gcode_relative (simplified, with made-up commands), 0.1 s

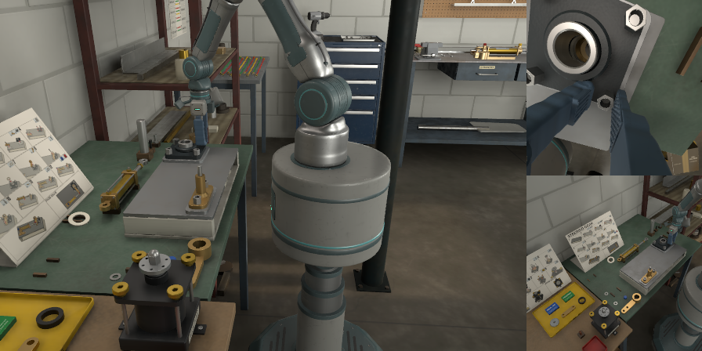R 432 -210 927, 0 1 -100, 7 -100 -1, 28. Base. Camera 68 1198 1441, 10 -91 -41, -99 -11 0

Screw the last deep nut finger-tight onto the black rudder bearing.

G91 G1 X0.1 Y-0.6 Z7.9 A0.0 B0.0 C0.4 S34.8
